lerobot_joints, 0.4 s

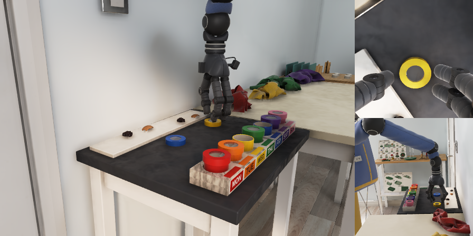R joints 112 17 -123 96 -62 18 -1, 797 -33 41, 0 0 -100, -98 21 0, 56, tips 0 -40 176, 15 38 178, -15 39 178. Torso joints 568. Camera 122 525 274, 81 -51 -28, -53 -85 1
{"j1.pos": 111.9, "j2.pos": 16.8, "j3.pos": -123.0, "j4.pos": 95.8, "j5.pos": -62.0, "j6.pos": 18.0, "j7.pos": -0.9, "grip.pos": 37, "thumb_x.pos": 0.0, "thumb_y.pos": -40.3, "thumb_z.pos": 176.5, "index_x.pos": 15.2, "index_y.pos": 38.3, "index_z.pos": 177.9, "middle_x.pos": -15.2, "middle_y.pos": 38.7, "middle_z.pos": 177.7, "t1.pos": 567.8}

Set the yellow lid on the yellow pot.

{"j1.pos": 110.9, "j2.pos": 16.9, "j3.pos": -123.2, "j4.pos": 95.7, "j5.pos": -61.7, "j6.pos": 17.1, "j7.pos": -0.9, "grip.pos": 32, "thumb_x.pos": 0.0, "thumb_y.pos": -35.8, "thumb_z.pos": 176.5, "index_x.pos": 15.2, "index_y.pos": 33.8, "index_z.pos": 177.9, "middle_x.pos": -15.2, "middle_y.pos": 34.7, "middle_z.pos": 177.7, "t1.pos": 567.9}
